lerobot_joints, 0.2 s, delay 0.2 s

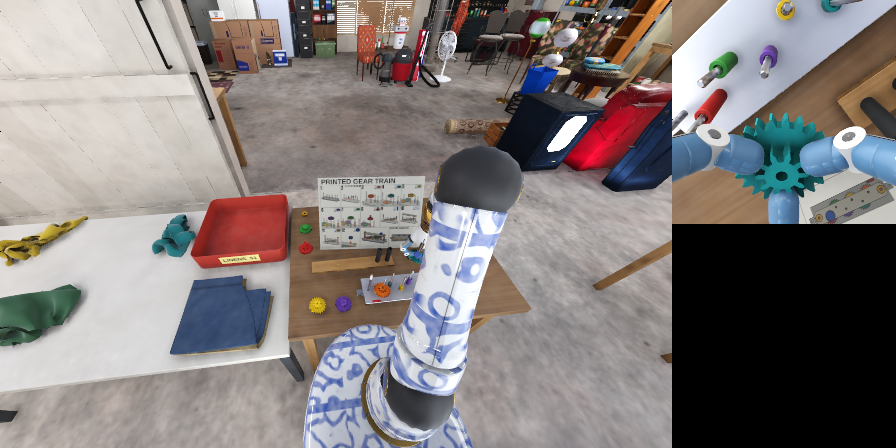R joints 18 26 -11 113 8 40 -56, 436 -190 130, 1 0 -100, 93 36 1, 24, tips 0 -21 131, 16 10 132, -17 10 132. Torso joints 596. Base. Camera 19 142 780, 67 -8 -73, -11 -99 0
{"j1.pos": 17.8, "j2.pos": 26.4, "j3.pos": -11.3, "j4.pos": 113.4, "j5.pos": 8.5, "j6.pos": 40.3, "j7.pos": -55.7, "grip.pos": 17, "thumb_x.pos": 0.0, "thumb_y.pos": -21.3, "thumb_z.pos": 131.2, "index_x.pos": 16.1, "index_y.pos": 9.6, "index_z.pos": 131.6, "middle_x.pos": -17.1, "middle_y.pos": 9.8, "middle_z.pos": 131.5, "t1.pos": 595.9, "forward.pos": 0.0, "left.pos": 0.0, "turn_left.pos": 0.0}

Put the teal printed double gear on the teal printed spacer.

{"j1.pos": 6.5, "j2.pos": 19.6, "j3.pos": -13.2, "j4.pos": 127.3, "j5.pos": 9.3, "j6.pos": 33.7, "j7.pos": -35.0, "grip.pos": 6, "thumb_x.pos": 0.0, "thumb_y.pos": -15.2, "thumb_z.pos": 128.0, "index_x.pos": 7.5, "index_y.pos": 4.2, "index_z.pos": 125.8, "middle_x.pos": -7.9, "middle_y.pos": 4.3, "middle_z.pos": 125.5, "t1.pos": 595.9, "forward.pos": 0.2, "left.pos": -0.1, "turn_left.pos": 0.0}
